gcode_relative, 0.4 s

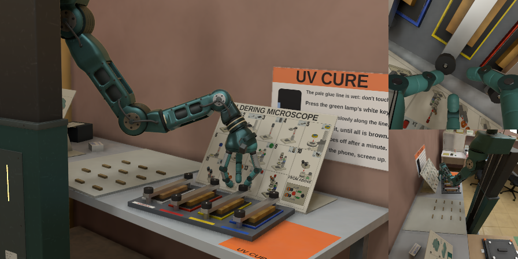R 252 -484 65, 1 0 -100, 4 100 1, 39, tips 0 -24 150, 26 15 153, -26 15 153. Base. Camera -1016 -1040 467, 86 48 -18, 49 -87 2

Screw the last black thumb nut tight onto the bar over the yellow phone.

G91 G1 X-13.5 Y-16.8 Z-0.3 A0.0 B0.0 C0.0 S28.8
M100 (thumb) 0.0 5.6 -1.0
M100 (index) -7.2 -4.5 -2.1
M100 (middle) 7.4 -4.2 -2.6
M100 (base) -0.2 0.0 -0.1
